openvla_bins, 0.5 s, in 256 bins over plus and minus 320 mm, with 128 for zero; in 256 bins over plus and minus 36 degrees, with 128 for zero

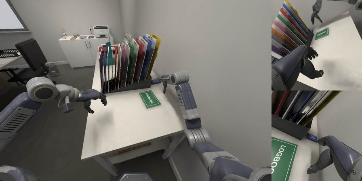R 209 -35 702, 0 58 81, -2 -81 58, 96, tips 15 -12 123, 21 106 124, 4 106 125, -13 106 122, -28 104 102. L -200 90 485, 6 71 70, -71 53 -47, 56, tips 15 -12 124, 21 -82 126, 4 -82 125, -12 -83 122, -27 -84 109. Base. Head 0 41. Camera 1329, 0 -75 -66

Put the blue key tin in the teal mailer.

129 128 129 127 127 129 255 128 128 128 128 128 128 128 128 128 128 128 128 128 128 128 130 128 129 127 127 129 148 128 128 128 128 128 128 128 128 128 128 128 128 128 128 128 141 111 149 128 128
